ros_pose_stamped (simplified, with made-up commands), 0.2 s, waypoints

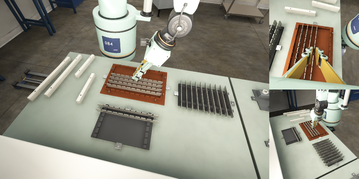R 407 233 46, 0 -42 -91, -100 0 0, 13. Camera 909 310 581, -60 -10 -79, -20 98 3
pose: {position: {x: 0.4072, y: 0.2330, z: 0.0464}, orientation: {x: 0.689, y: -0.691, z: 0.153, w: 0.153}}
gripper: {position: 0.0130}

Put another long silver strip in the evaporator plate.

pose: {position: {x: 0.4095, y: 0.2331, z: 0.0644}, orientation: {x: 0.689, y: -0.692, z: 0.153, w: 0.152}}
